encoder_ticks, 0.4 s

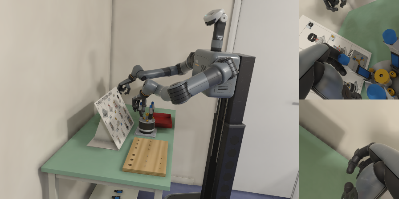R joints -6 68 -9 108 38 -56 47, 528 -479 169, -1 0 -100, 94 -33 -1, 7, tips 17 30 107, 25 63 109, 6 44 75, -13 40 67. L joints 63 32 -85 110 40 -49 40, 448 -139 158, 0 1 -100, -46 89 0, 48, tips 16 -15 124, 26 -79 125, 6 -79 125, -13 -40 66. Torso joints 761. Base. Camera 692 1313 679, -20 -94 -29, -98 18 8
1976,2824,1948,3281,2485,1409,2588,7,17,30,107,25,63,109,6,44,75,-13,40,67,2765,2414,1080,3298,2507,1494,2507,48,16,-15,124,26,-79,125,6,-79,125,-13,-40,66,761,0,0,2048

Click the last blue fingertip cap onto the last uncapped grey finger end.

1976,2824,1948,3281,2485,1409,2588,7,17,30,107,25,63,109,6,44,75,-13,40,67,2759,2420,1079,3315,2496,1487,2516,48,17,-15,124,26,-79,125,6,-79,125,-13,-40,66,761,0,0,2048
